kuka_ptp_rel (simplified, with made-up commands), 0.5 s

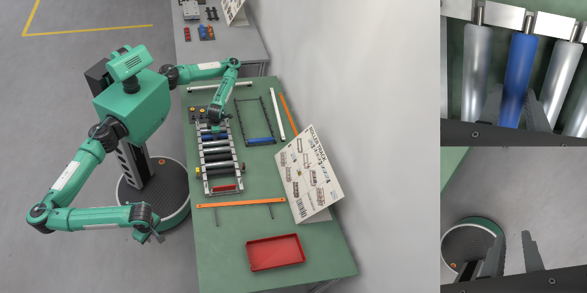R joints 95 80 -83 109 -85 100 -149, 489 -479 192, 0 0 -100, -2 -100 0, 22. L joints 75 58 -87 137 77 -89 117, 388 220 45, 0 0 -100, 62 -79 0, 29. Torso joints 604. Base. Camera 908 -717 1350, -28 54 -80, 87 49 3

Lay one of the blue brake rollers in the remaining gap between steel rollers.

L: PTP_REL {A1 -0.14, A2 -0.07, A3 -0.11, A4 -0.07, A5 -0.11, A6 0.01, A7 0.00}
L: GRIP(39.1)
